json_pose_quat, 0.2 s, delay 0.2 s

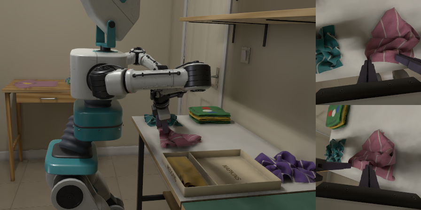R 350 41 61, 26 47 -84, -1 -87 -49, 2. L 344 155 55, -1 -1 -100, -1 -100 1, 2. Base. Camera -30 -1318 513, 23 94 -23, 97 -23 5
{"right": {"position": [0.350, 0.041, 0.061], "rotation": [0.253, -0.958, 0.037, -0.127], "gripper": 0.002}, "left": {"position": [0.344, 0.155, 0.055], "rotation": [0.003, 1.000, -0.005, -0.003], "gripper": 0.002}, "base": [0.000, 0.000, 0.000]}

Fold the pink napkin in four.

{"right": {"position": [0.347, 0.077, 0.036], "rotation": [0.254, -0.958, 0.037, -0.128], "gripper": 0.000}, "left": {"position": [0.341, 0.190, 0.034], "rotation": [0.002, 1.000, -0.005, -0.002], "gripper": 0.000}}
